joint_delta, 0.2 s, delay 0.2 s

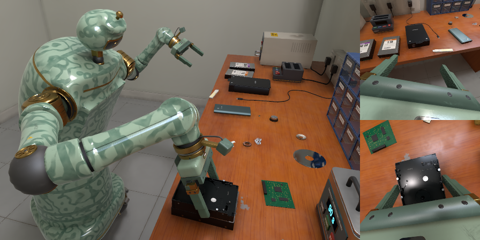R joints 128 57 -85 97 -131 104 9, 698 -327 46, 37 -1 -93, -3 -100 0, 110. L joints -6 54 82 126 -114 93 -50, 479 504 121, 86 -16 -49, -30 -92 -24, 110. Torso joints 22. Camera 747 -783 501, -23 84 -49, 96 26 1

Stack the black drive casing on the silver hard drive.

R517504501506503520492500 L500500501500500500500500
